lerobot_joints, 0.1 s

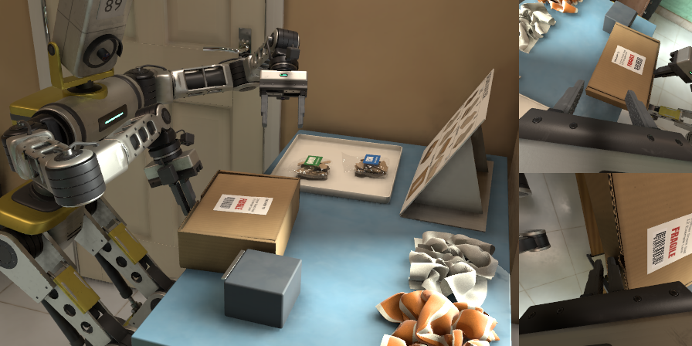R joints 101 38 -88 135 -100 92 -2, 356 -100 62, 38 0 -93, 92 15 37, 9. L joints 90 46 -59 95 -72 78 -19, 492 110 211, 23 -67 -71, -95 -33 0, 70. Torso joints 230. Base. Camera 930 -1189 717, -32 85 -42, 93 36 1
{"right_j1.pos": 101.0, "right_j2.pos": 37.8, "right_j3.pos": -88.2, "right_j4.pos": 134.5, "right_j5.pos": -99.9, "right_j6.pos": 92.4, "right_j7.pos": -2.1, "right_grip.pos": 8, "left_j1.pos": 89.7, "left_j2.pos": 46.1, "left_j3.pos": -59.3, "left_j4.pos": 95.1, "left_j5.pos": -72.0, "left_j6.pos": 78.1, "left_j7.pos": -18.6, "left_grip.pos": 64, "t1.pos": 229.9, "forward.pos": 0.0, "left.pos": 0.0, "turn_left.pos": 0.0}

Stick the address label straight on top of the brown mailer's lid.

{"right_j1.pos": 100.2, "right_j2.pos": 35.8, "right_j3.pos": -89.0, "right_j4.pos": 131.4, "right_j5.pos": -103.6, "right_j6.pos": 91.4, "right_j7.pos": -3.1, "right_grip.pos": 9, "left_j1.pos": 89.6, "left_j2.pos": 46.1, "left_j3.pos": -59.3, "left_j4.pos": 95.0, "left_j5.pos": -72.1, "left_j6.pos": 78.0, "left_j7.pos": -18.6, "left_grip.pos": 64, "t1.pos": 229.8, "forward.pos": -0.1, "left.pos": 0.0, "turn_left.pos": 0.0}
